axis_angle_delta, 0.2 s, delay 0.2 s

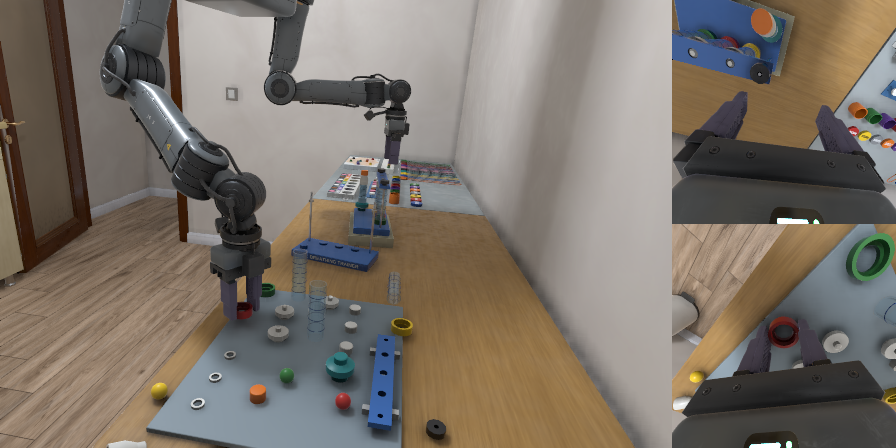R 272 -382 40, 0 0 -100, 34 94 0, 39. L 310 385 222, 0 0 -100, -42 91 0, 94. Base. Camera 673 -934 428, -36 88 -31, 92 40 6

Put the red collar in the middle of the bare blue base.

right position: -1.1 7.9 1.9; rotation: 0.01 -0.04 1.00 12.6; gripper: 3.3
left position: 0.0 0.0 0.0
base: 0.0 0.0 0.0
